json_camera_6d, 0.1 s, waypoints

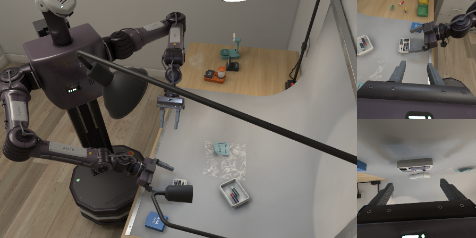R -41 252 1234, 89 40 22, 16 -72 68, 110. L -40 28 1258, -10 99 3, -98 -11 16, 50. Camera 1131, -4 -69 -72
{"right": {"position": [-0.041, 0.252, 1.234], "rotation": [-0.431, 0.571, 0.699, 0.157, -0.715, 0.681], "gripper": 0.110}, "left": {"position": [-0.040, 0.028, 1.258], "rotation": [-0.165, 0.017, -0.986, -0.981, -0.105, 0.162], "gripper": 0.050}}

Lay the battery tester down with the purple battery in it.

{"right": {"position": [-0.068, 0.224, 1.210], "rotation": [-0.431, 0.571, 0.699, 0.157, -0.716, 0.681], "gripper": 0.110}, "left": {"position": [-0.040, 0.028, 1.258], "rotation": [-0.164, 0.020, -0.986, -0.981, -0.105, 0.161], "gripper": 0.050}}
